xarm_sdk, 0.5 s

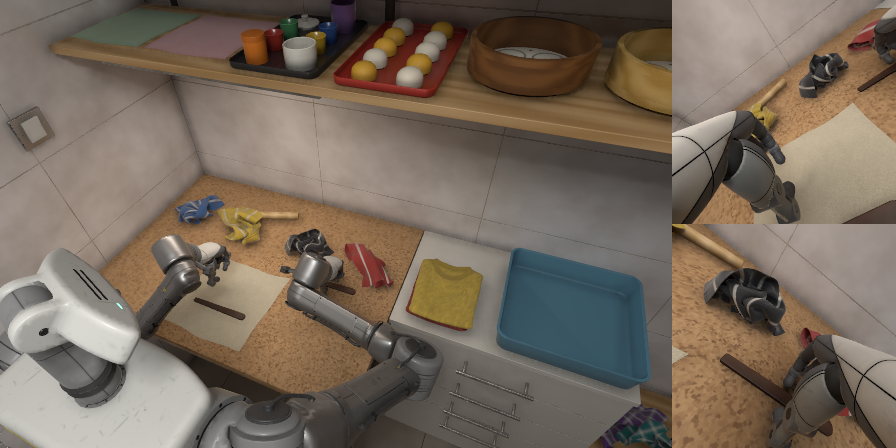R 639 -46 805, 1 0 -100, 100 2 1, 16, tips 16 28 122, 17 74 124, 7 47 80, -11 43 71. L 502 232 883, 0 -1 -100, -99 -10 0, 14, tips 16 -29 122, 18 -72 124, 7 -47 80, -11 -43 71. Base. Camera -33 -434 1806, 64 33 -69, 41 -91 -5
right.set_servo_cartesian([639.4, -46.0, 805.0, 179.7, 0.0, 91.1])
right.set_gripper_position(132)
right.move_thumb(15.9, 28.0, 122.4)
right.move_index(17.4, 73.7, 123.7)
right.move_middle(6.8, 46.9, 80.1)
right.move_ring(-10.7, 43.4, 71.0)
left.set_servo_cartesian([502.3, 231.6, 882.7, 179.8, -0.3, -84.2])
left.set_gripper_position(114)
left.move_thumb(16.2, -29.4, 122.2)
left.move_index(17.8, -72.0, 123.8)
left.move_middle(6.8, -47.1, 79.7)
left.move_ring(-10.9, -43.3, 71.2)
base.move(0.0, 0.0, 0.0)

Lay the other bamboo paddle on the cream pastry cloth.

right.set_servo_cartesian([639.4, -45.8, 805.0, 179.7, 0.0, 91.0])
right.set_gripper_position(74)
right.move_thumb(17.0, 33.1, 122.4)
right.move_index(18.4, 68.7, 123.7)
right.move_middle(6.8, 47.0, 80.3)
right.move_ring(-10.7, 43.4, 71.1)
left.set_servo_cartesian([501.9, 231.2, 882.7, 180.0, -0.2, -84.2])
left.move_thumb(16.3, -30.1, 122.6)
left.move_index(17.7, -71.7, 123.7)
left.move_middle(6.7, -47.3, 80.0)
left.move_ring(-10.9, -43.2, 71.3)
base.move(-0.1, 0.0, 0.0)
